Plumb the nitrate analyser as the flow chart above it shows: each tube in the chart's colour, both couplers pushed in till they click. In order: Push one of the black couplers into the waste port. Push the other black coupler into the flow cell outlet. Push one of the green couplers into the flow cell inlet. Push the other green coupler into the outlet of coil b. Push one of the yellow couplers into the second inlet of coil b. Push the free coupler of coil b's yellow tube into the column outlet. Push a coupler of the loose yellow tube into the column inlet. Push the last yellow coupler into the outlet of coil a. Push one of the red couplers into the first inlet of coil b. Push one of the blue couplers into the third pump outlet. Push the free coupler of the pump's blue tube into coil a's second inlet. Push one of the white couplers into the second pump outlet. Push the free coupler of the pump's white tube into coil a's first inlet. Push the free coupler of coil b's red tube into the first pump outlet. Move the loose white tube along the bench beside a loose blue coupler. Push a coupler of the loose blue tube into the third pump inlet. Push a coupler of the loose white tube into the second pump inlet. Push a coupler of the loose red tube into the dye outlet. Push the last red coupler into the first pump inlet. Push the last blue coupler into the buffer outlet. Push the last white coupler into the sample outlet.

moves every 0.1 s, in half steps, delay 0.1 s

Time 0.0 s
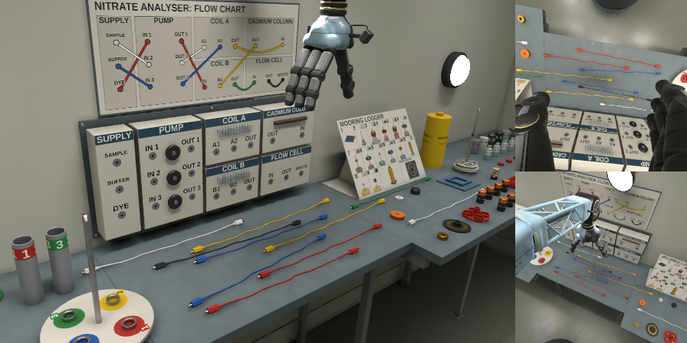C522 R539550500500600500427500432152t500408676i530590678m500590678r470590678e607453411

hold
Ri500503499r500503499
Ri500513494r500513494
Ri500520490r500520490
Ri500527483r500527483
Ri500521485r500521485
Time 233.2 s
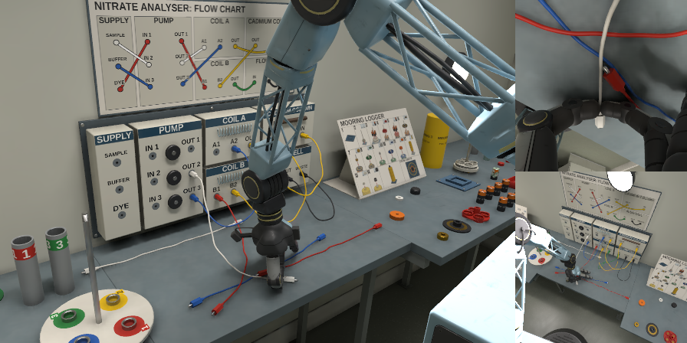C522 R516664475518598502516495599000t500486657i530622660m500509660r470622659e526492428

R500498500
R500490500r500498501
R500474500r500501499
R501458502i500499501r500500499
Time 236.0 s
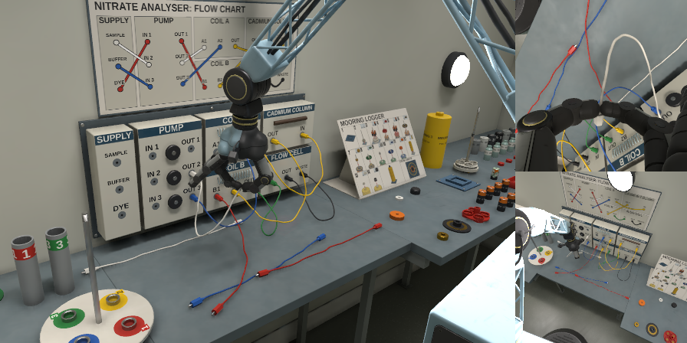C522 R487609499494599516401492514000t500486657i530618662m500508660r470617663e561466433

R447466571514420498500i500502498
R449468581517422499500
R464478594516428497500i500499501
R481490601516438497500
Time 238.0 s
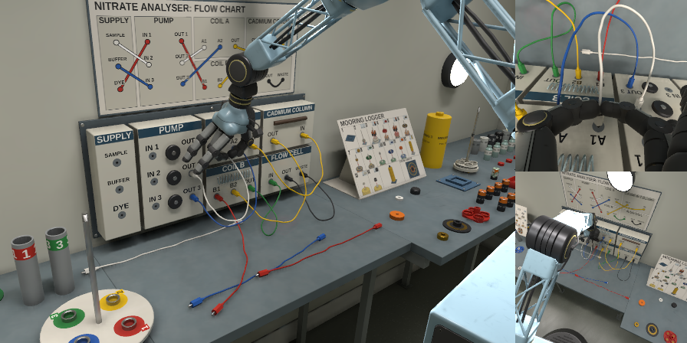C522 R478606538481595523423500436000t500486657i530617663m500508660r470615665e568481459

R493504510
R495504509
R494502507
hold
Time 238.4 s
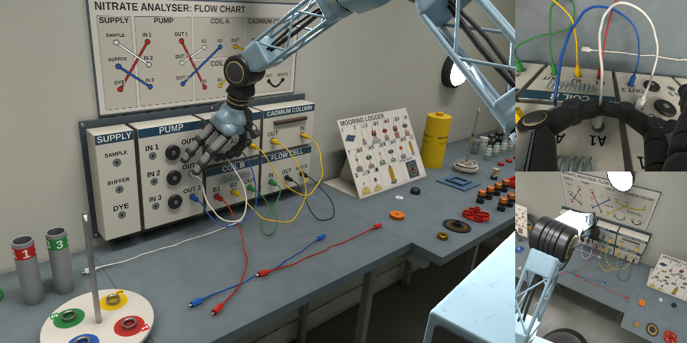C522 R477607540481595523423500436000t500486657i530615664m500508660r470615665e567483460

R494494507
R494488507503498501500i500501500r500501499
R493486508t500503499i500501499
R494492507m500494497
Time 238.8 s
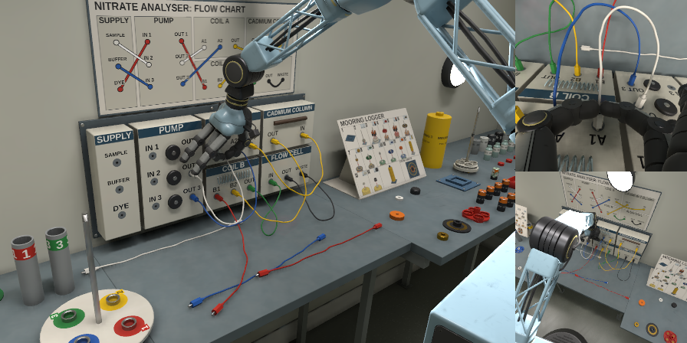C522 R476606541480595523424500435000t500486657i530617664m500507660r470616664e567483460

R493498508t500504498i500502499r500499501
R492500510t500505498i500504497m500493496r500497502
R490498511i500504497m500492495r500496503
R490496511t500506497m500491495
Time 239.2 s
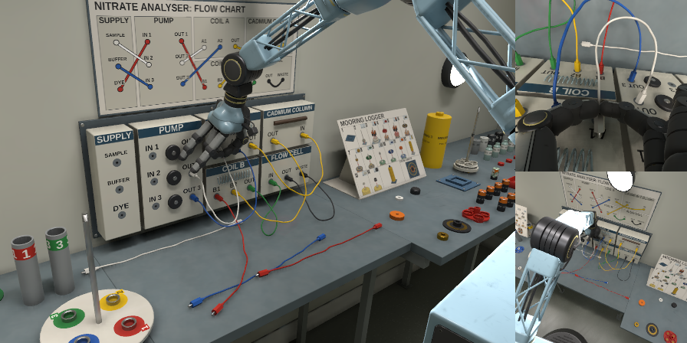C522 R475605542480595523425500434000t500487657i530616664m500507660r470614665e567484461

R489496514r500497502
R488496517t500506497m500490494
R487498515m500489493r500498501
Rt500507496m500488493
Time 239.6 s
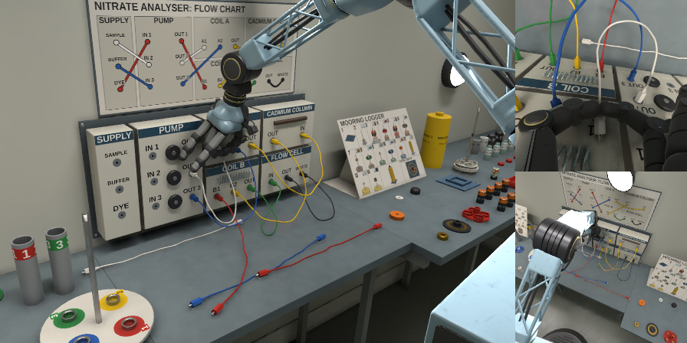C522 R474605543479595523428501431000t500487657i530617664m500507660r470613666e567486462

R495498503
R505500491t500508496m500487492
R508500490t500508495m500486491
R507500492t500509495m500485491
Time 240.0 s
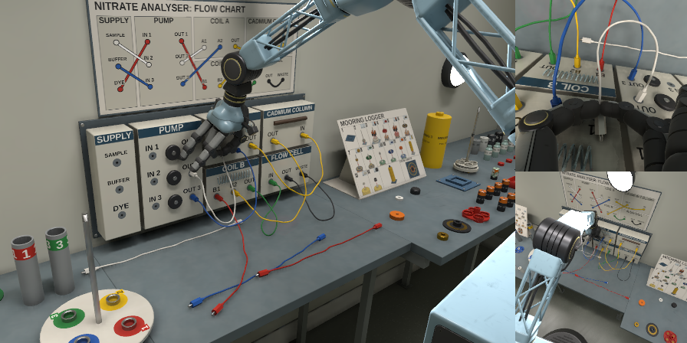C522 R474605542479595524426500433000t500488657i530617664m500507660r470611667e567484461

Ri500499501r500498502
Rt500507496i500498502m500489493r500496503
R500500500t500505498m500492496
Rt500503498i500500499m500495497r500499500
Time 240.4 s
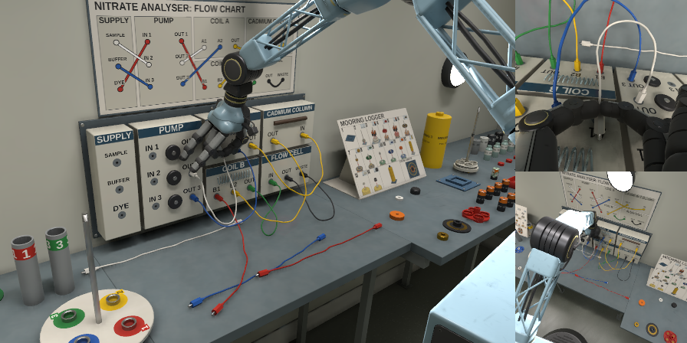C522 R475605542480595524424500435000t500488658i530615665m500507660r470609669e567484460

Ri500503497r500504498
R502500499t500503498i500505496r500505496
Ri500507495r500504497
Rr500503498
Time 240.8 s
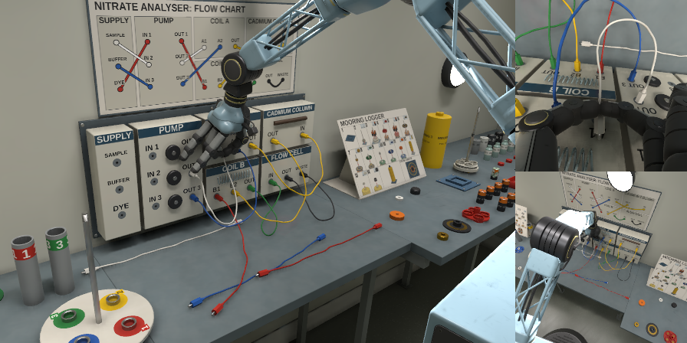C522 R475605542480595524424500435000t500487658i530613667m500507660r470611667e567484460

Ri500505496
Rr500501499
hold
R503500497
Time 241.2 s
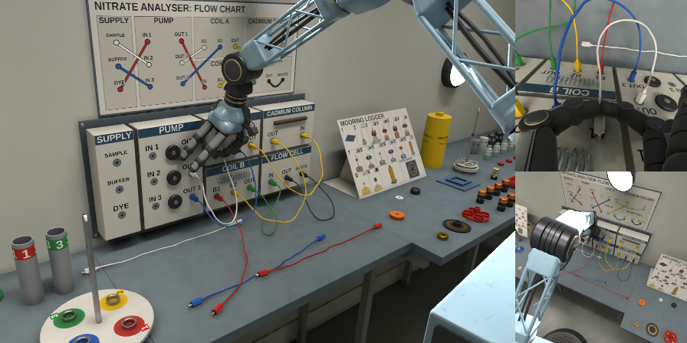C522 R475605542480595524424500435000t500487658i530619662m500507660r470614666e567484460

R507500492
R513500485
R516500482
R517504479498502501500
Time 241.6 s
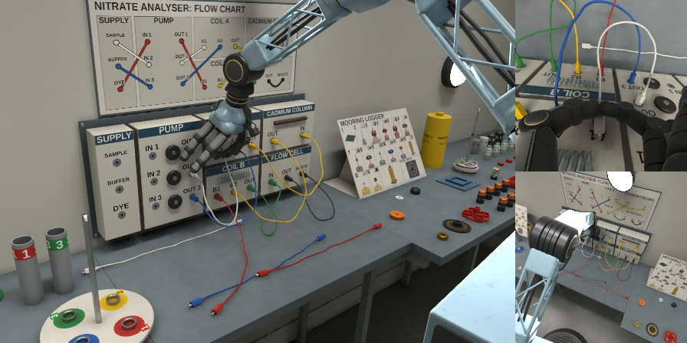C522 R477605540480595524424500435000t500487658i530619662m500507660r470614665e568481459

R515504480
R512502483
R507498490499500498500
R503500497
